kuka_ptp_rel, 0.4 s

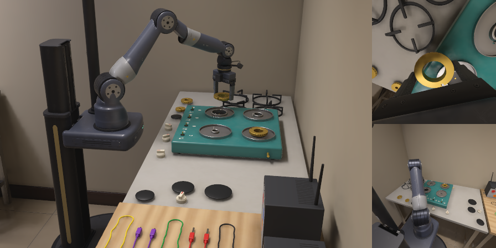R joints -32 49 63 0 68 -17, 529 300 965, 0 1 -100, 76 -65 0, 94. Torso joints 522. Base. Camera 650 -1717 1650, -14 91 -38, 99 15 0

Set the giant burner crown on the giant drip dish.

PTP_REL {A1 5.01, A2 -1.08, A3 1.44, A4 0.19, A5 -0.26, A6 -11.28}
GRIP(79.1)
